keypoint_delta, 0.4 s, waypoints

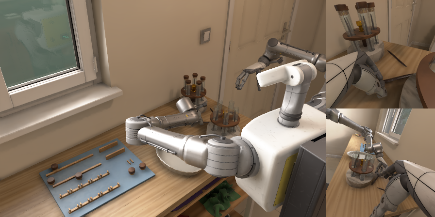R 459 774 1409, -12 93 -35, -97 -18 -16, 104, tips 9 -10 133, 25 112 135, 6 113 135, -11 113 131. L 203 944 1339, 47 88 3, 8 0 -100, 0, tips 18 -41 122, 19 -59 123, 7 -47 74, -11 -45 66. Base. Camera 1799, 0 54 84, 100 1 0

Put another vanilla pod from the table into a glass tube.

R500500500500500500500500500t500500500i500500500m500500500r500500500 L489361497501500496501500505t500497499i500502499m500500500r500500500 B500500500
